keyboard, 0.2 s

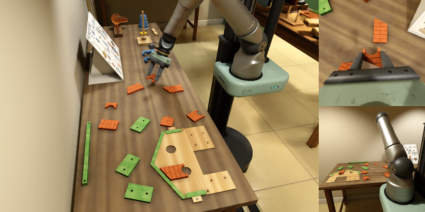R -38 633 1019, -39 85 -35, -67 0 74, 52. Base. Camera 690, 0 63 77, 100 0 0

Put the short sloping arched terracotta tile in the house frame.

> d5 r2 s33 q11 x10
